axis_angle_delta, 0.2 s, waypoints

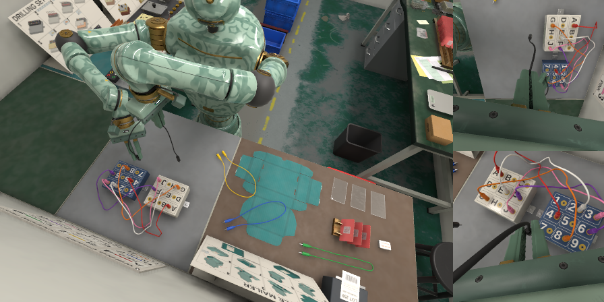R 556 -112 164, 49 40 -78, 63 -77 0, 11. L 495 -3 362, 0 1 -100, 98 -21 0, 2. Base. Camera 761 273 875, -44 -11 -89, -36 93 6

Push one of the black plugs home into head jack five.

right position: 3.7 -3.6 0.0; rotation: -0.10 0.11 -0.99 5.0; gripper: 0.0
left position: -0.1 -0.8 -5.0; rotation: -0.95 0.30 -0.02 0.2; gripper: 0.0
base: 0.0 0.0 0.0
